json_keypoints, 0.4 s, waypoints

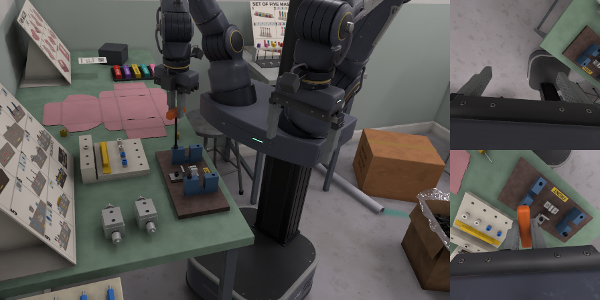R 372 -86 182, 0 0 -100, -19 98 0, 17. L 433 318 287, 0 0 -100, 0 -100 0, 110. Base. Camera 995 594 633, -67 -53 -52, -66 75 7
{"right": {"points": [371.8, -86.2, 302.5, 375.6, -104.4, 182.5, 368.4, -68.3, 182.4]}, "left": {"points": [433.3, 317.7, 407.1, 433.1, 252.6, 287.1, 433.1, 382.6, 287.0]}, "base": [0.0, 0.0, 0.000]}

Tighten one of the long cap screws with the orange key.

{"right": {"points": [372.1, -86.8, 301.0, 369.0, -96.7, 181.0, 375.0, -77.2, 181.0]}, "left": {"points": [433.4, 317.6, 406.9, 433.3, 252.5, 287.0, 433.3, 382.5, 286.9]}}
